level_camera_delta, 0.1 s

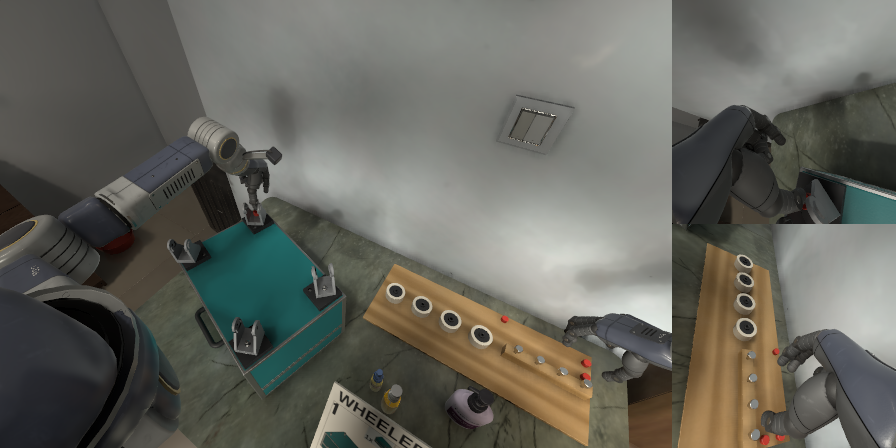R 475 577 194, 1 100 0, -47 0 88, 57, tips 15 11 125, 23 82 126, 6 83 125, -10 40 66, -21 39 60. L -194 513 571, 0 99 -10, -15 -10 -98, 38, tips 14 -10 124, 15 -82 125, 6 -43 74, -10 -40 66, -22 -39 59. Base. Camera 740, 0 73 68, 100 0 0

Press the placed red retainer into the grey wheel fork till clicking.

R500500501500500500501t500499500i500500500r500500499l500500500 L499518498500500500498t501498500i500500500m500500500l500500500 B500500500
